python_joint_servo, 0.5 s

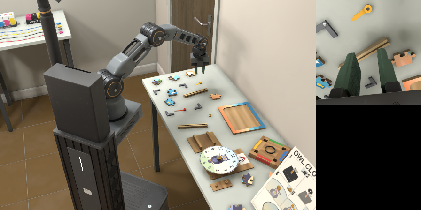R joints 26 52 69 -1 55 128, 587 -255 121, 5 -3 -100, 44 -90 5, 27. Torso joints 527. Base. Camera -1101 -865 1265, 70 37 -61, 44 -90 -3
arm.servo_j([0.448, 0.913, 1.210, -0.009, 0.963, 2.238])
arm.gripper.move(0.027)
torso.move(0.527)
base.move(0.000, 0.000, 0.000)

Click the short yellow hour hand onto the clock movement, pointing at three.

arm.servo_j([0.396, 1.141, 0.963, -0.001, 1.032, 2.237])
